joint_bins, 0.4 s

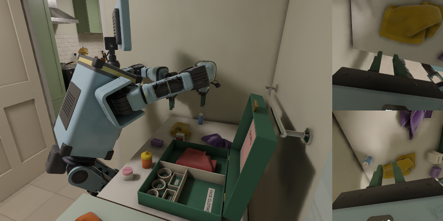R joints 138 31 -110 78 -71 84 98, 595 -210 996, 0 2 -100, -83 -56 -1, 27. L joints 122 10 -93 87 -86 88 22, 498 -13 934, 0 0 -100, -82 -58 0, 30. Torso joints 397. Base. Camera -237 -1012 1389, 53 77 -36, 82 -57 0

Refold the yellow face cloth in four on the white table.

128 129 128 128 128 128 127 63 127 127 127 125 127 127 127 69 128 128 128 128
